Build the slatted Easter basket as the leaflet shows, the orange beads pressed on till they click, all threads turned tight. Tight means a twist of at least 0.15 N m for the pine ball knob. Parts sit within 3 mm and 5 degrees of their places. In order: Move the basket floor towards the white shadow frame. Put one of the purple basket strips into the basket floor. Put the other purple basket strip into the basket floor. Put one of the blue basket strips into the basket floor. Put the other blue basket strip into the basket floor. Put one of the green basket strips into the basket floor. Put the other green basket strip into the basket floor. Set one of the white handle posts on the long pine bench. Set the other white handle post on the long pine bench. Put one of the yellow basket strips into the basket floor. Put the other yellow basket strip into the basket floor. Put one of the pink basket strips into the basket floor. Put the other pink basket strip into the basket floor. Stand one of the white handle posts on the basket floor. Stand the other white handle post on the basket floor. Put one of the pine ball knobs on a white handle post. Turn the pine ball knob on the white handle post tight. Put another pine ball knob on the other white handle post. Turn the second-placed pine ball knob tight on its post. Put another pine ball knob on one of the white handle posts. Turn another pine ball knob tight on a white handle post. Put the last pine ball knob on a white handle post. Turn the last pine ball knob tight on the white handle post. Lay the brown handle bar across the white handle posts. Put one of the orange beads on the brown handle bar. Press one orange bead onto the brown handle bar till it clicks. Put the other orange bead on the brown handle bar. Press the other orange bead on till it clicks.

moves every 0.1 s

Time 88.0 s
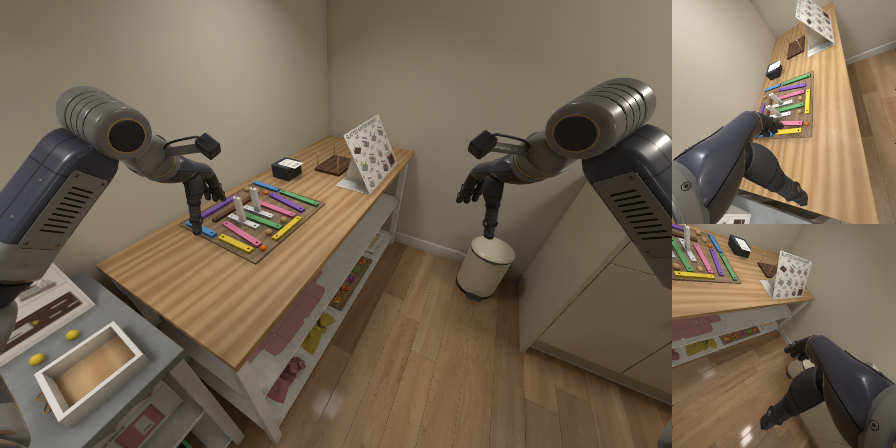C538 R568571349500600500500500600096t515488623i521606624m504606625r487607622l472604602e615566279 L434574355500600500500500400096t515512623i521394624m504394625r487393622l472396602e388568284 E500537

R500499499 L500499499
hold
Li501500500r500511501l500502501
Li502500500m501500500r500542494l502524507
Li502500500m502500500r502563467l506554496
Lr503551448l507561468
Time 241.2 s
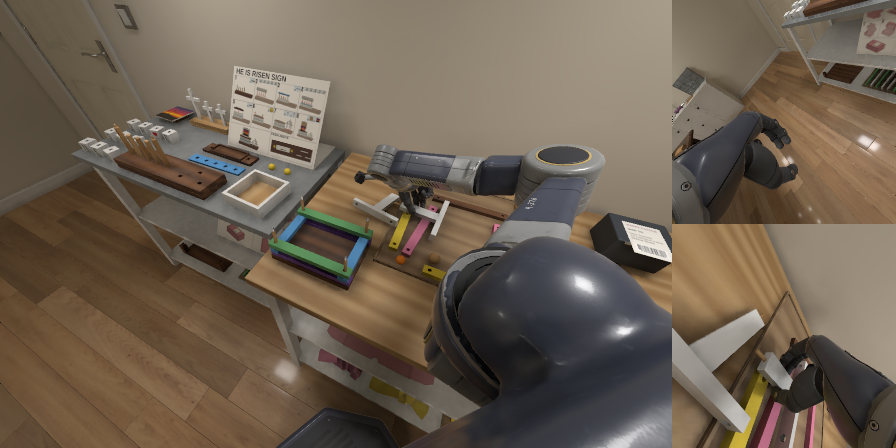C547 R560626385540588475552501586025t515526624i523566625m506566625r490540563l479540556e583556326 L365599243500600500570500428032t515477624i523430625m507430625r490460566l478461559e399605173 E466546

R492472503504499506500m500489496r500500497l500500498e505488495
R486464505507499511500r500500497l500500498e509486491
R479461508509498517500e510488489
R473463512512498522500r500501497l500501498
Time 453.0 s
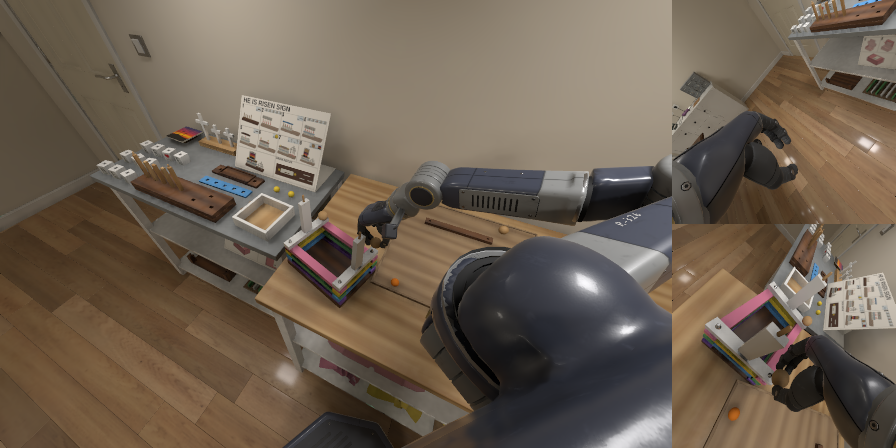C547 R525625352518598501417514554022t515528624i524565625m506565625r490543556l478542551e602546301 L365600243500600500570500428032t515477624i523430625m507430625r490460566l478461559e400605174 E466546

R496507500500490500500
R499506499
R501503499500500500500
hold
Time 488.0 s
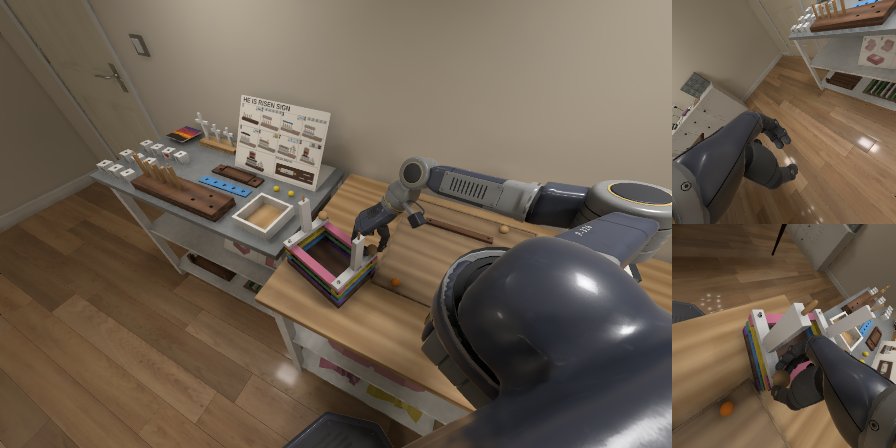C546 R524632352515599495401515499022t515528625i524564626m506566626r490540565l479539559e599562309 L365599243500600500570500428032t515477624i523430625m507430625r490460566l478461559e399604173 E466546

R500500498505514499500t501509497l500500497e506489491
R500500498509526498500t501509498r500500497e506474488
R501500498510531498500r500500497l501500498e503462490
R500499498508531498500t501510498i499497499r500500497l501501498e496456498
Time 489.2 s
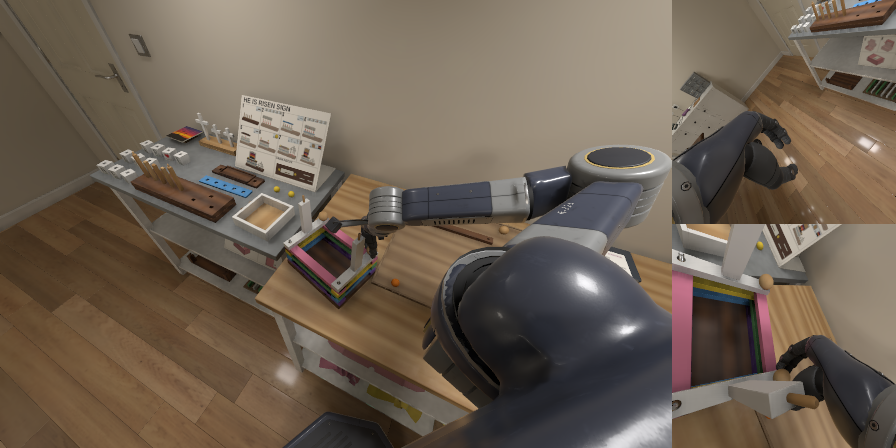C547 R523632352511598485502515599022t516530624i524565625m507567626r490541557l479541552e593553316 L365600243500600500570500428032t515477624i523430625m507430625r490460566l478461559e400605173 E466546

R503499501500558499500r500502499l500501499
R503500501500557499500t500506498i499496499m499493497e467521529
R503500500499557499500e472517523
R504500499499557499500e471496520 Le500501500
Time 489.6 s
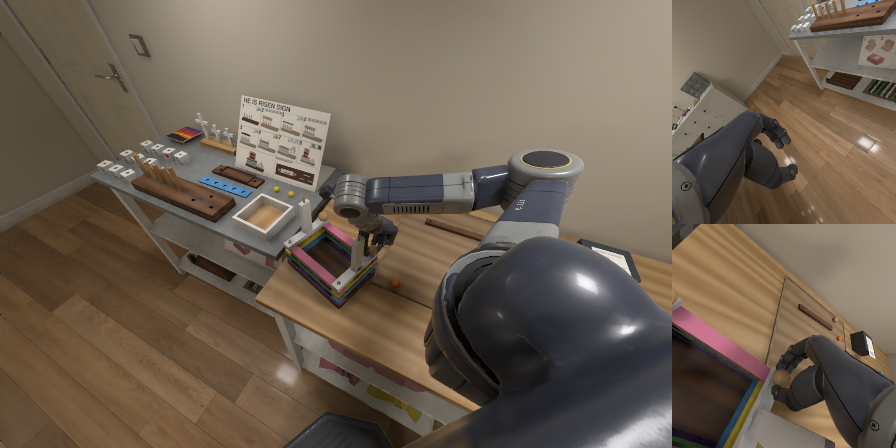C547 R524633352496598481577515562022t516528624i524564625m506566626r490543556l478542551e580561328 L365600243500600500570500428032t515477624i523430625m507430625r490460566l478461559e400605173 E466546

R504499498499557499500m500494498e472479517
R503499498500548499500e480484511
R502499498500526499500t500510498
Rt500508498i500497499
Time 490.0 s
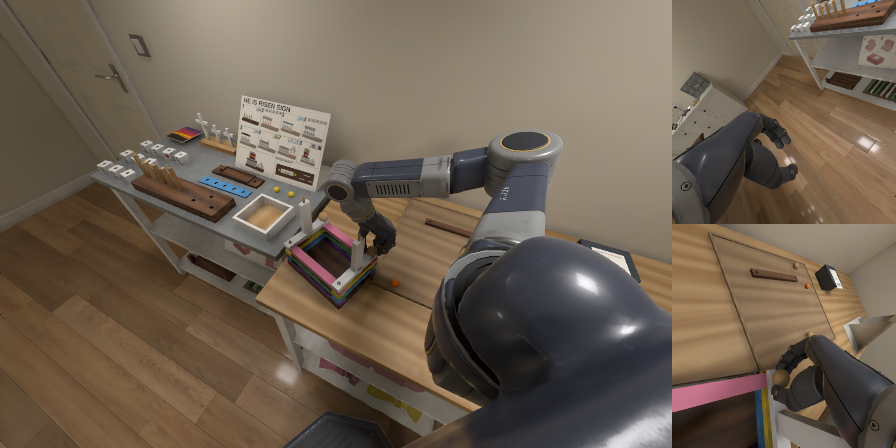C547 R524633352488598485598514511022t516528624i524564625m506566626r490543556l478542551e573556333 L365600243500600500570500428032t515477624i523430625m507430625r490460566l478461559e400605173 E466546

R501499499t500509498i500496499
Rt500511498m500494498
Rt500506499i499498500m500496499
Rt500501500i499500500m500499500
Rt500499500i500501500m500501500
R501499499500499500500t500497500i500502500m500502500
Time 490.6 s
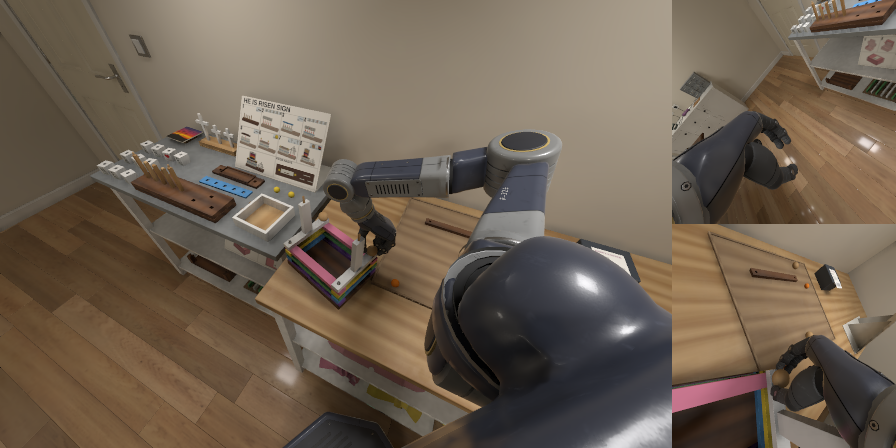C547 R524633352488598485598514512025t516527625i524566625m506567626r490543556l478542551e572556333 L365600243500600500570500428032t515477624i523430625m507430625r490460566l478461559e400605173 E466546

R500499499500490500500i500502500m500502500
R499500499500469500500
R499500499501452501500i500502500m500502500r500499502l500499501e508484493
R499499499501445501500t499500500m500501499
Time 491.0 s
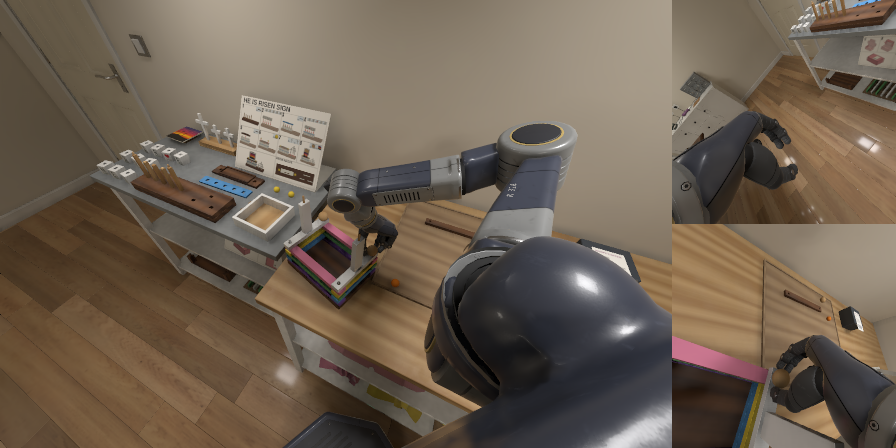C547 R524633352497598481579514560029t516525624i524568625m506569626r490542557l478541551e574552331 L365600243500600500570500428032t515477624i523430625m507430625r490460566l478461559e400605173 E466546

R499499498500443500500l500499501e520482484
R499499498500443500500r500497504l501498505e523482480
R499499497500445501500r500498506l500500504
R499500497500448501500r500499505l500499503e525485473
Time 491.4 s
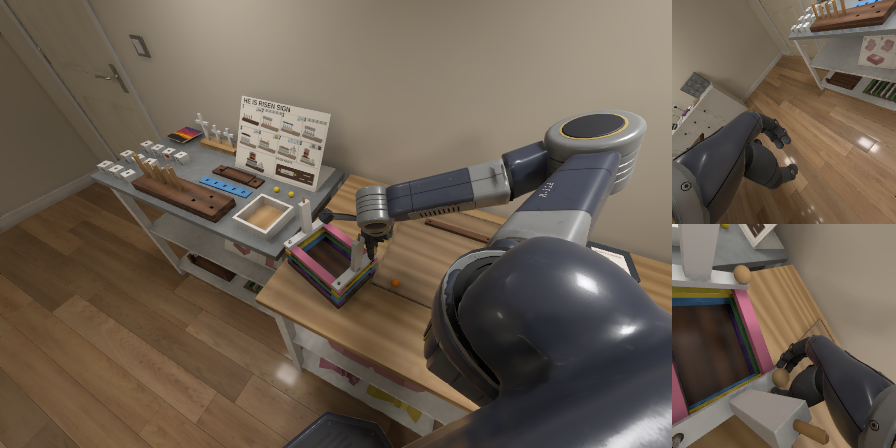C546 R524633352512598484507515599030t515525624i524569625m506570625r490540562l478540556e584545323 L365600243500600500570500428032t515477624i523430625m507430625r490460566l478461559e400605173 E466546

R500500497500452501500r500501503l500500502e528495470
R500499498501456501500r500500502
R500499498501460501500r500500502l501500502e520498475
R501500498499463501500e515498480
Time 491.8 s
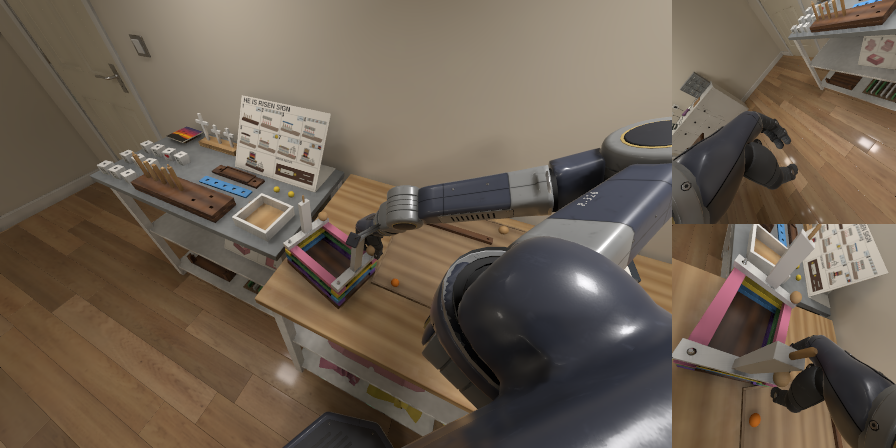C546 R523633351519598495445515582030t515525624i524569625m506570625r490540565l479540558e594542311 L365600243500600500570500428032t515477624i523430625m507430625r490460566l478461559e400605173 E466546

R501500498498466502500m500499500e509498485
R501499499498469502500l500500501e507502489
R501499500498471502500m500499500
R502499500497471502500e507518495
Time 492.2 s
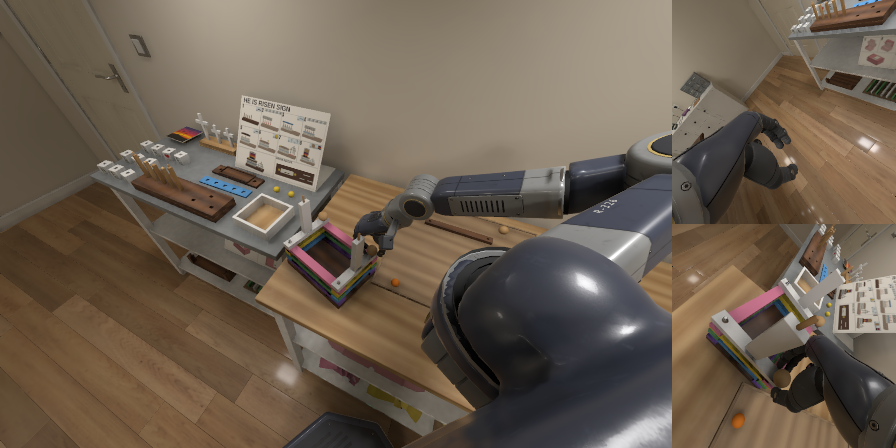C546 R524632352518598500414516549029t515525624i524569625m506569625r490540565l479540559e598542306 L365600243500600500570500428032t515477624i523430625m507430625r490460566l478461559e400605174 E466546

R501500500495470502500e511542496
R501500500492469502500e506555502
R501500500490468503500
R501500499492475502500
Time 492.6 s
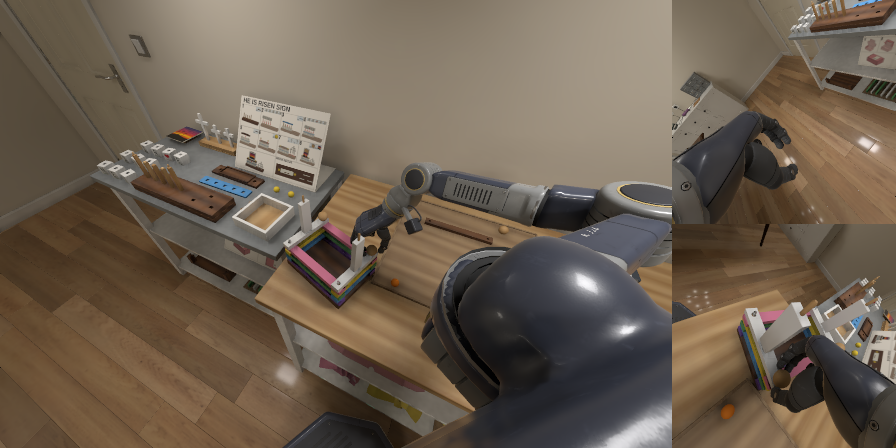C547 R524632352514599495401514504029t515525624i524569625m506569625r490540565l479540559e600561307 L365600243500600500570500428032t515477624i523430625m507430625r490460566l478461559e399605173 E466546

R500499499497488501500
Rr500500501l500499501
hold
hold
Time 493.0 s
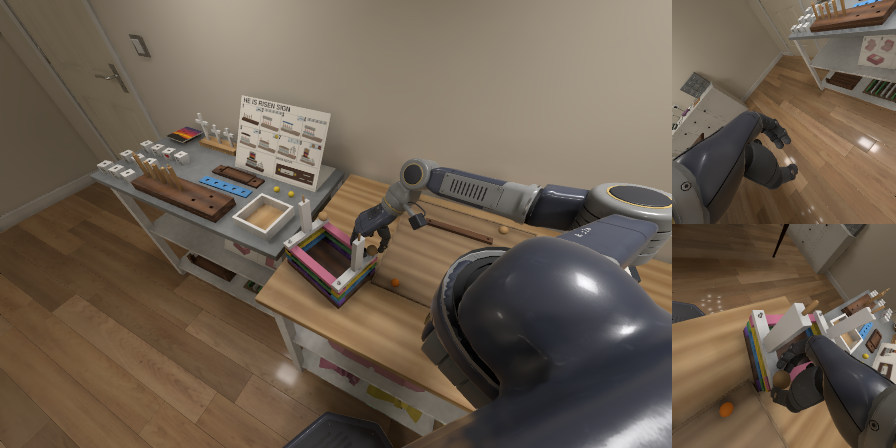C546 R524632352514599495401514498029t515525624i524569625m506569625r490540566l478539560e599563309 L365600243500600500570500428032t515477624i523430625m507430625r490460566l478461559e400605173 E466546

hold
Rt500505500i500495500m500495500
R501499501500501499500
Rt500505500i500494500m500495500
R501499500500501500500t500499500m500499500
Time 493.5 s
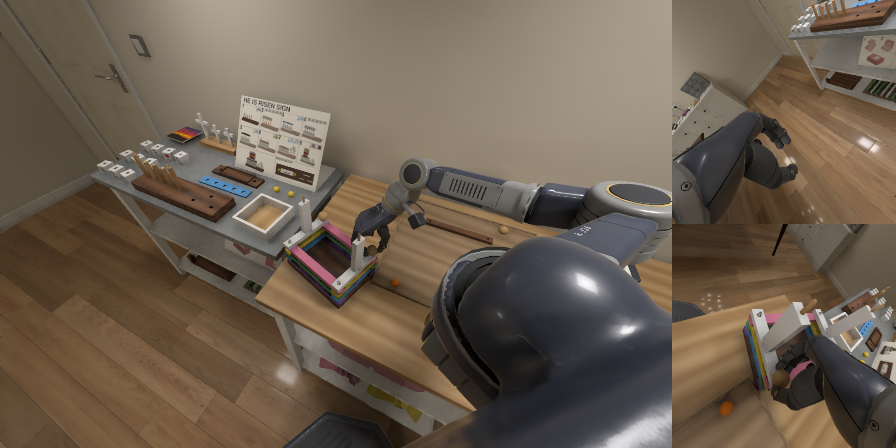C546 R524632352515599495401515499024t515527625i524565626m507567626r490540566l478539560e599562309 L365600243500600500570500428032t515477624i523430625m507430625r490460566l478461559e400605173 E466546

Rt500505498m500496498r500500499
R501500499501503500500t500510497i499496498m500494497r500500497l501501498
R501500499505515499500
R501500499509527498500t501509498m499495498r500500497l501501497e506474488
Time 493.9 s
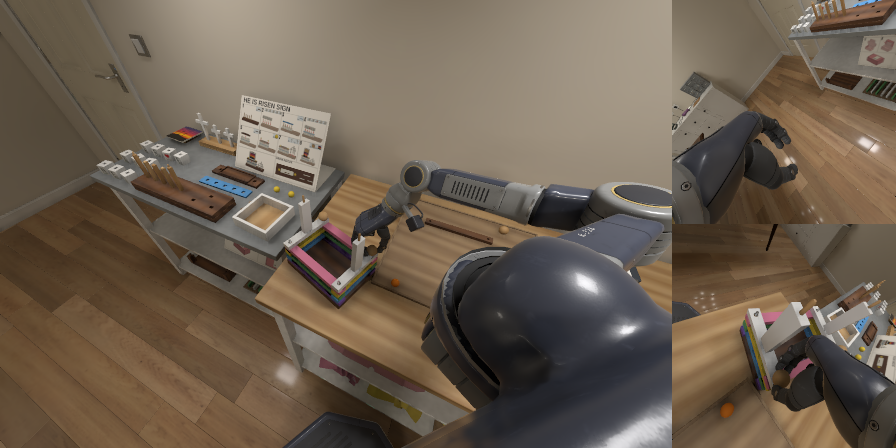C547 R524632352515599496402516509022t515528624i524564625m507566625r490540564l479539558e600561307 L365600243500600500570500428032t515477624i523430625m507430625r490460566l478461559e400605173 E466546

R501499498510532497500r500500497
R500499498508532498500t501509498i499496499r500500497l500500498e496460498
R500500499505530499500t501509498i499494499m500493498r500500497l500500498
R500500499504529499500t501510498m500492498r500500497l500500498
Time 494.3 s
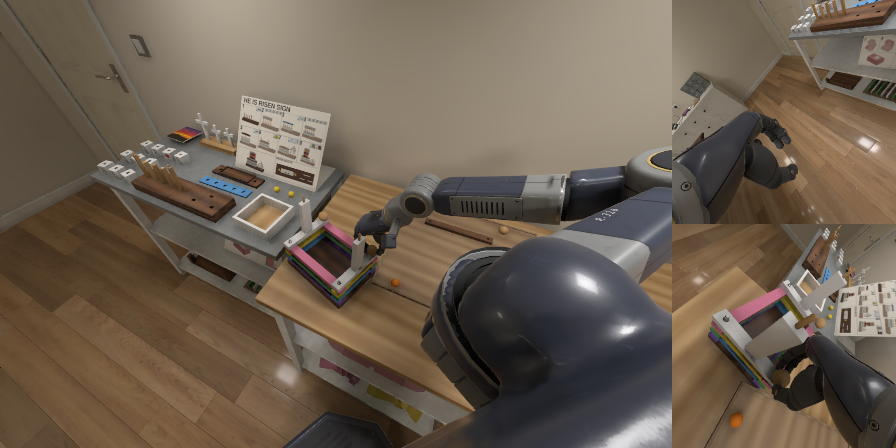C546 R524633352518598499418515555022t515529624i524564625m506567626r490540561l479540555e599546305 L365600243500600500570500428032t515477624i523430625m507430625r490460566l478461559e400605174 E466546

R500500499503531499500t501507498i499496499m500494498l500501498
R501499500501536499500t501508498r500501497l500501498e495511512
R501499501501541500500t501509498i499495499m500493497l500501498
R501500501501546500500t501510498m500491497l500501498e484521525
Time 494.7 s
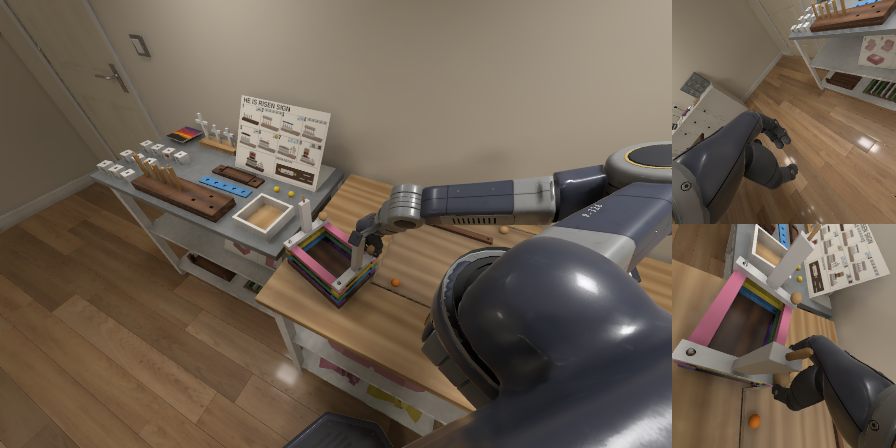C547 R524632352517598492457514589022t515529624i524565625m506567626r490541557l478541553e597549310 L365600243500600500570500428032t515477624i523430625m507430625r490460566l478461559e400605173 E466546

R501499501500551499500t501507499m500493498r499501499l500501498
R502500501500554499500t501507498e470518535
R502500501500555499500m499493497r499502499
R503500500500555499500t501509498e471518527
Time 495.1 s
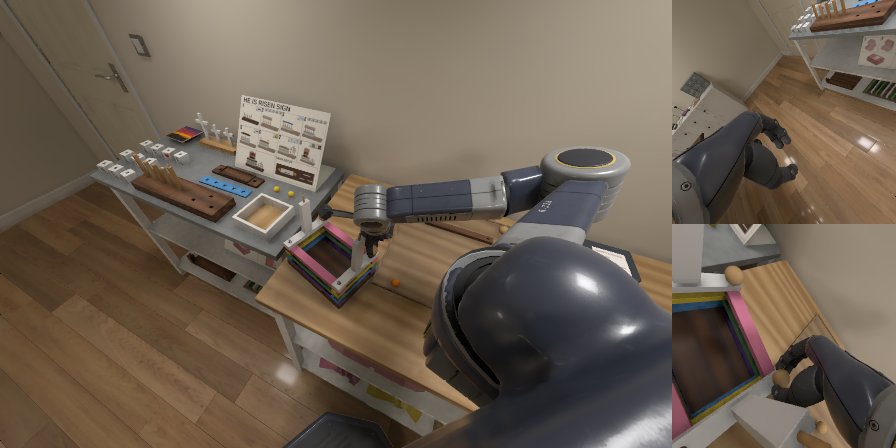C547 R523632352508598483524514596022t515529624i524564626m507567626r490542556l478542551e586558323 L365600243500600500570500428032t515477624i523430625m507430625r490460566l478461559e400605173 E466546

R503500499500554499500t501508498i499496498e472512523
R503500499499554499500i499496499m500494498e472494520 Le500500500
R503500499499554499500e473481517
R503499498500554499500t500507498e478479512
